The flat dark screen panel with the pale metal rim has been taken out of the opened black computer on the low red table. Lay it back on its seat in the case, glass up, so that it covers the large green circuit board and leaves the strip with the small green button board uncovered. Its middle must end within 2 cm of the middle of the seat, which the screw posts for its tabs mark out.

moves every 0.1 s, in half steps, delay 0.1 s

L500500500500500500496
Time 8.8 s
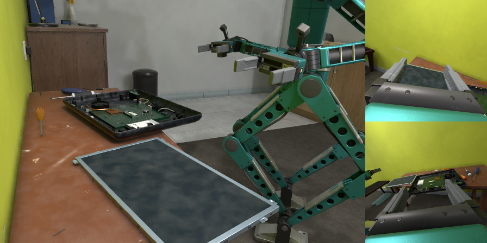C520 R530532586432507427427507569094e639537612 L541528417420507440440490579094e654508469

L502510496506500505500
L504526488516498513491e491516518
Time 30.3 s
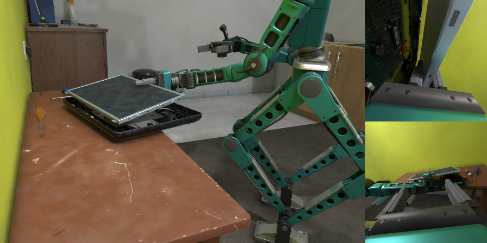C520 R529532586432507427428507569094e639537612 L458564524406509466493400494020e567534503

L504516500
L505522498496500503500
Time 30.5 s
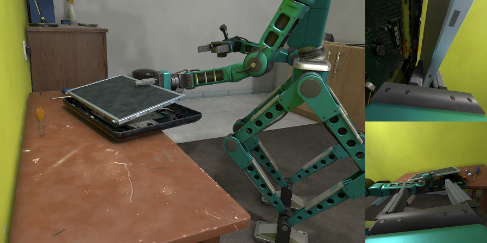C520 R529532586432507427428507569094e639537612 L459566525406509466493400494020e566534503

L503514499497500501500
L501508498500500500500
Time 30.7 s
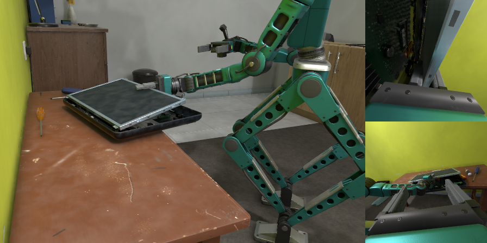C520 R529532586432507427428507569094e639537612 L459569524406510466492401493020e566534504

L496510496509500491540
L496508494512500486540
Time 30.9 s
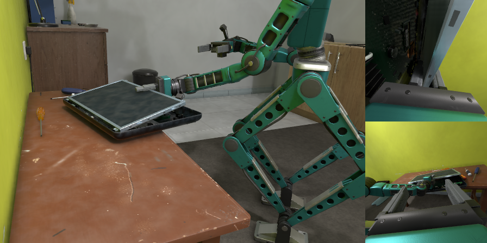C520 R530532586432507427428507569094e639537612 L459571524407513467489401491018e565533504

L499500497511500488540
L500506496513498482540e510504498
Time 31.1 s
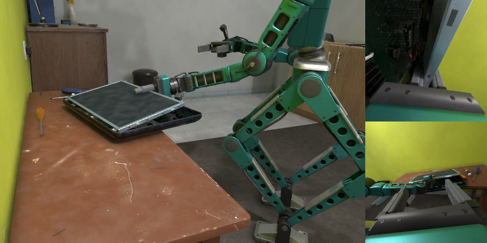C520 R530532586432507427428507569094e639537612 L458571524408520467484402486030e567534504

L499506497519500476530
L499504497524500474500e509504496
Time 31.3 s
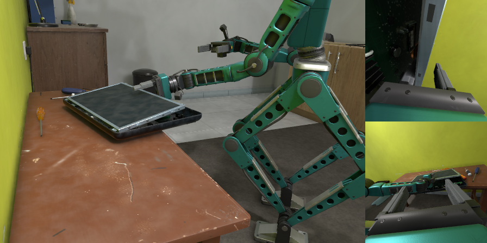C520 R530532586432507427428507569094e639537612 L458572523410529468477405481056e568534504

L501504498526500471500e501504489
L500504500524500470500
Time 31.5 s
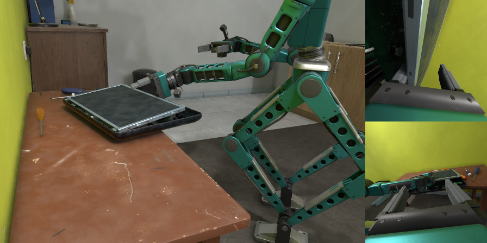C520 R530532586432507427428507569094e639537612 L458572523412537470470408474068e568534503

L502504501523500471500
L509498509515500483500
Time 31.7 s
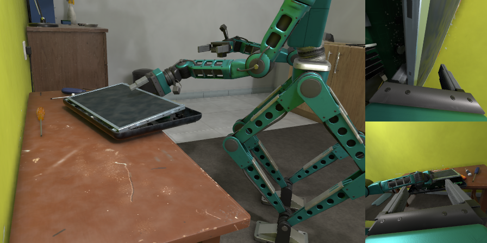C520 R530532586432507427428507569094e639537612 L458573523419553476457417464068e567534504

L520496519e508504497
L528498525e511506488
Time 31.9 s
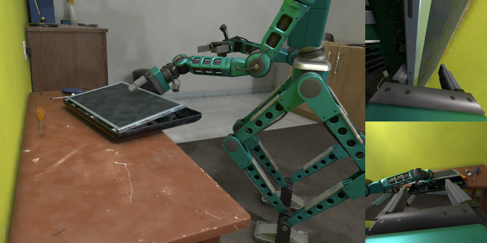C520 R530532586432507427428507569094e639537612 L459573524421557478453421461067e568535503

L529498523e509506487
L522496518e506504488
